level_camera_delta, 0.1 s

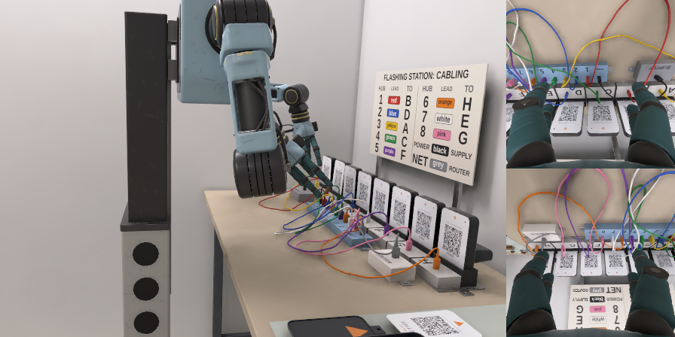R 165 228 1081, 69 71 14, -20 0 98, 112, tips 19 -66 131, 19 66 131, -19 66 131, -19 -66 131. L 193 223 1403, 24 97 2, -14 1 99, 112, tips 19 65 131, 19 -65 131, -19 -65 131, -19 65 131. Base. Camera 407, 1 18 98, 100 -3 0

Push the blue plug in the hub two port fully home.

R500500500500500500499i500500500r500500500 L463501526502509477500t500501500i500500500m500499500r500501500 B500500500
